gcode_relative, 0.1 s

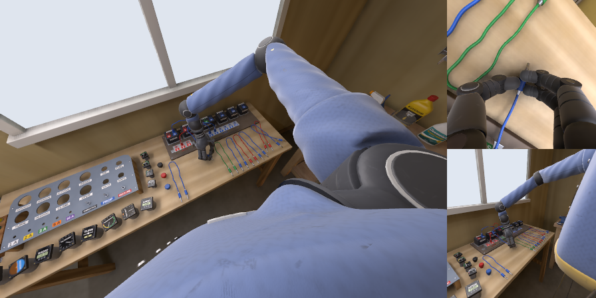R 613 -148 9, -33 -12 -94, -65 75 13, 1, tips 0 -14 159, 15 6 158, -15 13 160. Base. Head -24 57. Camera 123 -33 861, 50 -22 -84, -40 -92 0

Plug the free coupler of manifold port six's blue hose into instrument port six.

G91 G1 X0.9 Y-3.8 Z18.7 A0.4 B-1.4 C0.4 S0.0
